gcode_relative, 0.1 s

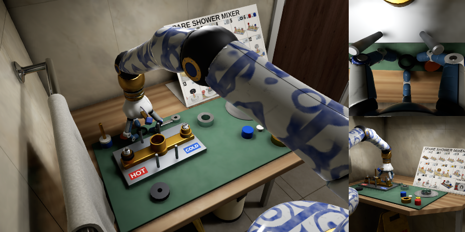R 671 135 7, 1 0 -100, 50 87 0, 46, tips 0 -31 132, 27 15 132, -27 16 132. Camera 76 300 566, 69 -34 -64, -48 -87 -6

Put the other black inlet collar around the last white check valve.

G91 G1 X-0.5 Y-0.4 Z0.0 A0.0 B0.0 C0.0 S45.9
M100 (thumb) 0.0 1.6 -0.1
M100 (index) -1.4 -1.1 -0.2
M100 (middle) 1.0 -1.2 -0.2
